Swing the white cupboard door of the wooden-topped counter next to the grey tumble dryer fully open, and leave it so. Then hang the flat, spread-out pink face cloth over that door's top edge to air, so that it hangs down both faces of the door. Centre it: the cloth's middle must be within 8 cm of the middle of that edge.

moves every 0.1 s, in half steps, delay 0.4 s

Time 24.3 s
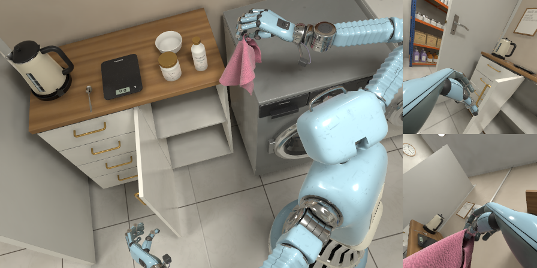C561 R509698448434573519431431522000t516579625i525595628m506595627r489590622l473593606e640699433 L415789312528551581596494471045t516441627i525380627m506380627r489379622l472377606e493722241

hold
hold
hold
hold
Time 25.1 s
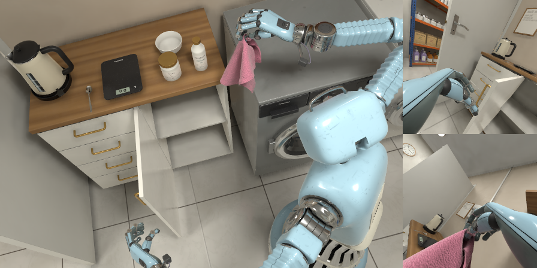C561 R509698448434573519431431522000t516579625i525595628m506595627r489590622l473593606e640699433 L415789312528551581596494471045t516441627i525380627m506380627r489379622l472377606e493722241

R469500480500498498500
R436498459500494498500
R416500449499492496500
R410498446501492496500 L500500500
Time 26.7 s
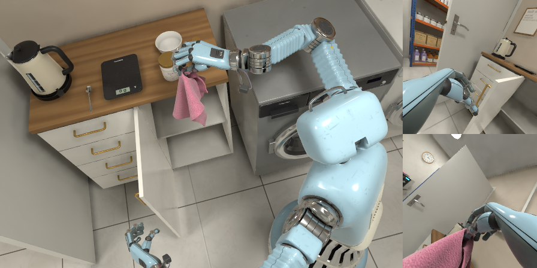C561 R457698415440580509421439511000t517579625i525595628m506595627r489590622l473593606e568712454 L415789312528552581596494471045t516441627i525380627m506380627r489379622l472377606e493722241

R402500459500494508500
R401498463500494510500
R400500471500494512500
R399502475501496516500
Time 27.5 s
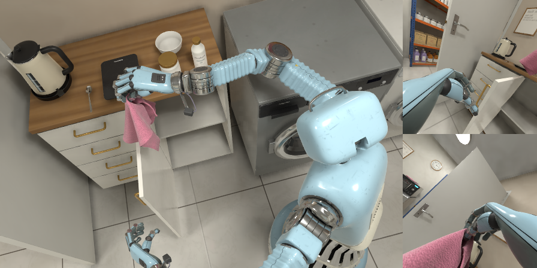C561 R416698394438579503421438503000t517579625i525595628m506595627r489590622l473593606e532713430 L415789312528552581596494471045t516441627i525380627m506380627r489379622l472377606e493722241

R440524497
R457552500502500502500
R477580502501500496500
R490600510500500490500
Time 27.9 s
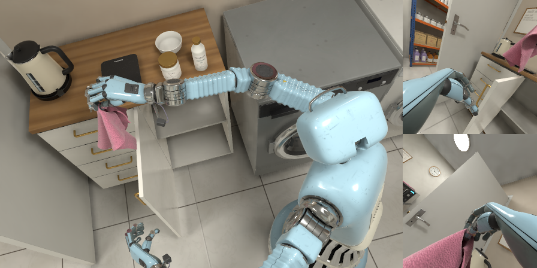C561 R392700389430571501429430499000t517580625i525595628m506595627r489590622l473593606e520716412 L415789312528552581596494471045t516441627i525380627m506380627r489379622l472377606e493722241

R501602506501502486500
R507602503499502484500
R513602505499500484500
R529594508500500480500
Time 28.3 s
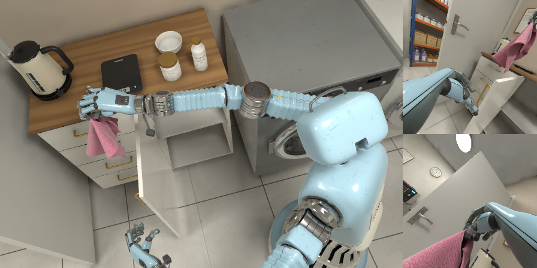C561 R382712387429571501429429498000t517580625i525595628m506595627r489590622l473593606e514720398 L415789312528551581596494471045t516441627i525380627m506380627r489379622l472377606e493722241

R549580509501500476500
R569558511501500474500
R585538514501500472500
R593526516502500470500e544484580
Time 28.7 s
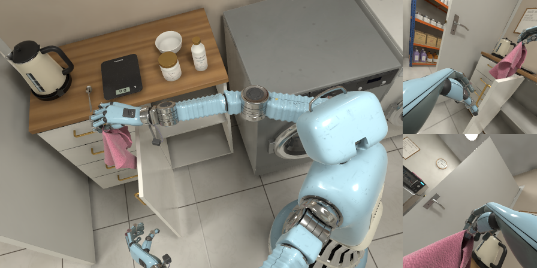C561 R384735388438578501422438499000t517580625i525595628m506595627r489590622l473593606e515730403 L415789312528551581596494471045t516441627i525380627m506380627r489379622l472377606e493722241

R593524516502500470500
R587532514502500470500
R581544513501500472500
R567558511501500474500
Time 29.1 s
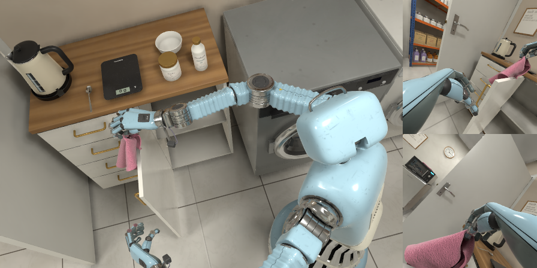C561 R398749391453588502412453499000t517579625i525595628m506595627r489590622l473593606e522733420 L415789312528551581596494471045t516441627i525380627m506380627r489379622l472377606e493722241

R553570510501502476500
R535576507501502476500
R522578504500500478500
R506576501502500480500
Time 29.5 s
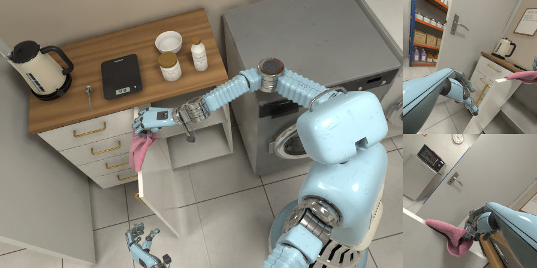C561 R418757394471596504404471500000t517579625i525595627m506594627r489590622l473593606e531731433 L415789312528551581596494471045t516441627i525380627m506380627r489379622l472377606e493722241

R494572499501502482500
R490562498499502484500
R490552498499500485500
R494530499
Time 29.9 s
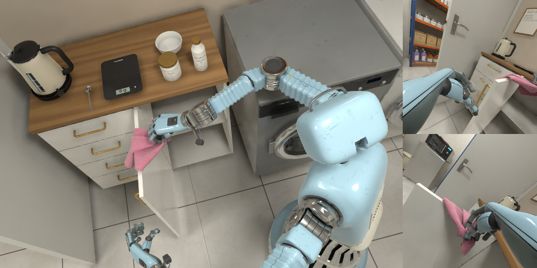C561 R427774396488599505401488501000t517579625i525595627m506594627r489590622l473593606e534734435 L415789312528551581596494471045t516441627i525380627m506380627r489379622l472377606e493722241

R498508500500500498500
hold
R500498500
hold
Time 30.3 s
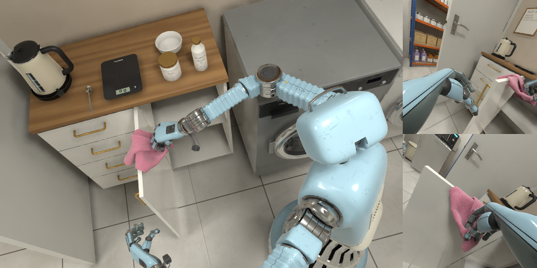C561 R425789395501600504400501501000t517579625i525595627m506594627r489590622l473593606e529738430 L415789312528552581596494471045t516441627i525380627m506380627r489379622l472377606e493722241

hold
hold
hold
hold
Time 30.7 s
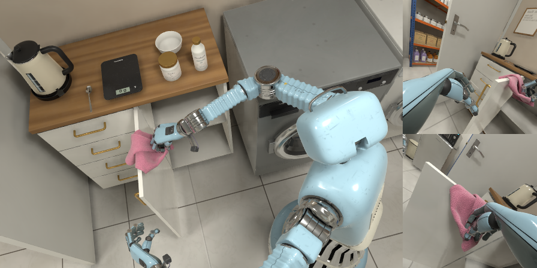C561 R425790395502600505400502501000t517579625i525595627m506594627r489590622l473593606e529738429 L415789312528551581596494471045t516441627i525380627m506380627r489379622l472377606e493722241

hold
hold
hold
hold
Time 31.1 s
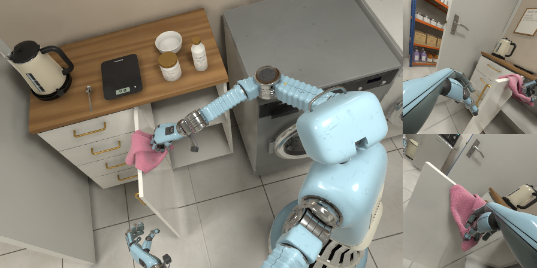C561 R425790395502600505400502501000t517579625i525595627m506594627r489590622l473593606e529738429 L415789312528551581596494471045t516441627i525380627m506380627r489379622l472377606e493722241

hold
hold
hold
hold
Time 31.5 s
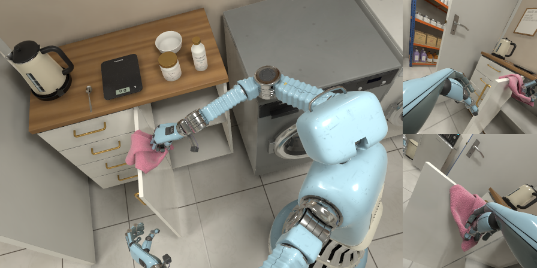C561 R425790395502600505400502501000t517579625i525595627m506594627r489590622l473593606e529738429 L415789313528551581596494471045t516441627i525380627m506380627r489379622l472377606e493722241

Rt501514496i498490497
Rt501509498i499496498m500499499r500505501l499504501
Rt500497501i500508500m501510500r500511501l499514501
Rt500487501i500517500m500517500r500517500l498519500
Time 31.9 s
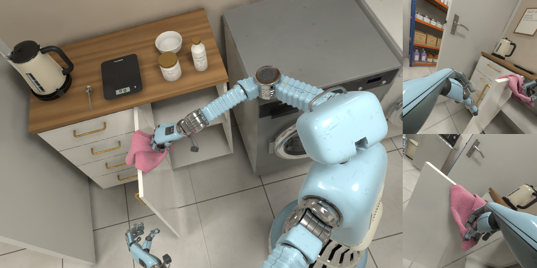C561 R425790395502600505400502501000t517579625i525595627m506594627r489590622l473593606e529738429 L415789313528551581596494471045t516441627i525380627m506380627r489379622l472377606e493722241

Rt500485501i500517500m500515500l501516499
Rm500510500r500511499l501510499
Ri500503500m500504500r500508499
Rm500501500
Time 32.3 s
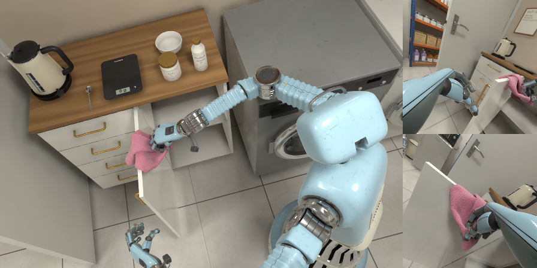C561 R425790395502600505400502501002t517579625i525598627m506598627r489595623l472599607e529738429 L415789312528551581596494471045t516441627i525380627m506380627r489379622l472377606e493722241

Rt500499498r500502500
hold
R504498501t500498500i500502500m500502500r500503500l500503500
R522490504t500498500
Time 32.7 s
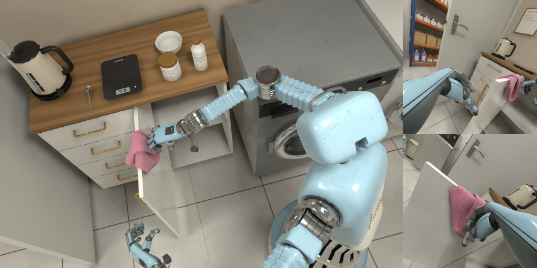C561 R425790395502600505400502501033t516564629i525614627m506614627r489613622l472616607e529738429 L415789312528551581596494471045t516441627i525380627m506380627r489379622l472377606e493722241

R544478506t500495500i500505500m500505500r500505500l500505500
R557464509500500502500
R563452510499500504500t500495500i500504500m500504500r500504500l501504500
R557432511499500508500t500495500i500504500m500504500r500504500l501504500
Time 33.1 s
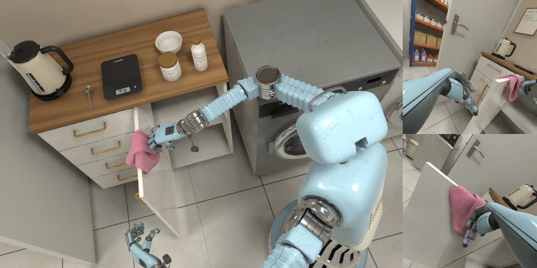C561 R426789395502600505400502501034t516563627i525614627m506615627r489616622l472618607e529738429 L415789312528551581596494471045t516441627i525380627m506380627r489379622l472377606e493722241

R549414509497500514500t500495500i500504500
R544404506497500518500t500494500i500505500m500505500r500504500l500504499
R542406506497500518500
R534420504497500514500t500494500i500503500m500504500r500504500l500504500
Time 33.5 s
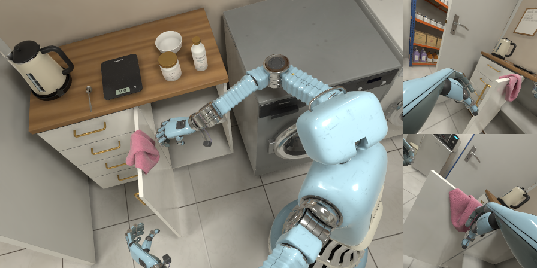C561 R438781397498600505400498502042t516560627i525619627m506620627r489620622l472623607e537735439 L415789312528551581596494471045t516441627i525380627m506380627r489379622l472377606e493722241

R526442503498500510500
R514468503
R504488503
R500496500
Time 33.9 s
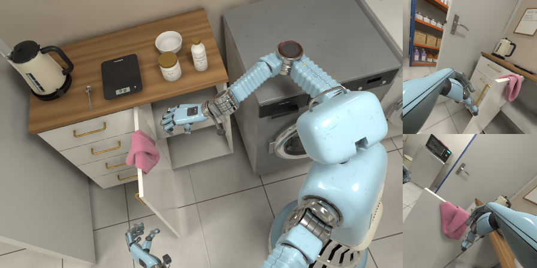C561 R446761399484599503401484502052t517556628i525625627m507625627r489625622l473628606e547728447 L415789312528551581596494471045t516441627i525380627m506380627r489379622l472377606e493722241

hold
hold
hold
hold
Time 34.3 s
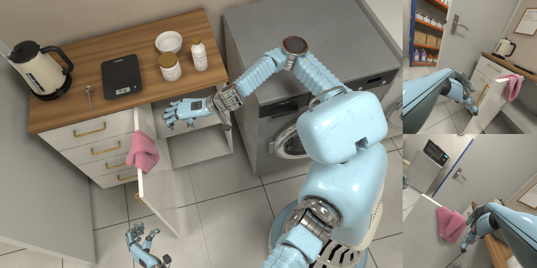C561 R449755399482598502402482502057t517553628i525626627m507626627r489627622l473630606e551725449 L415789312528551581596494471045t516441627i525380627m506380627r489379622l472377606e493722241

hold
hold
hold
hold
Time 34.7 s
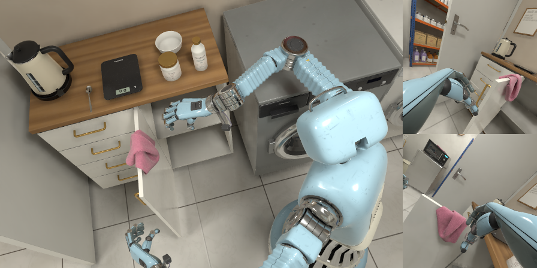C561 R449755399482598502402482502057t517553628i525626627m507626627r489627622l473630606e551725449 L415789312528551581596494471045t516441627i525380627m506380627r489379622l472377606e493722241

hold
hold
hold
hold
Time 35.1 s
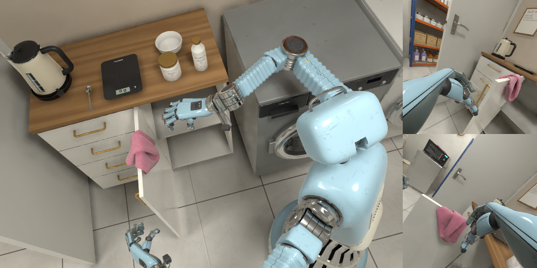C561 R449755399482598502402482502057t517553628i525626627m507626627r489627622l473630606e551725449 L415789312528551581596494471045t516441627i525380627m506380627r489379622l472377606e493722241

done
